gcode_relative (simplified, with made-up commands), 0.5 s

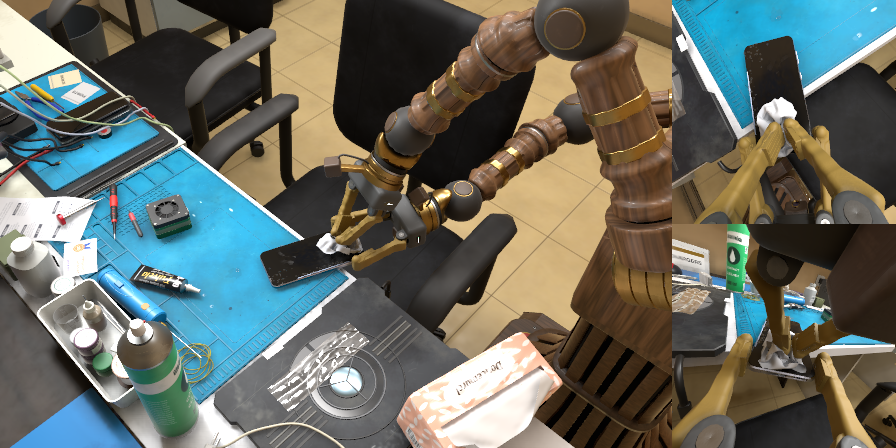R 444 362 17, 40 91 -9, 91 -41 0, 75. L 452 370 35, 17 47 -87, 94 -34 0, 2. Camera 26 848 783, 45 -49 -75, -72 -69 2

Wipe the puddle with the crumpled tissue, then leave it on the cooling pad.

T1 G91 G1 X0.0 Y0.0 Z0.0 A0.0 B0.0 C0.0 S74.0
T2 G91 G1 X5.3 Y17.5 Z0.9 A0.3 B0.4 C0.1 S5.2
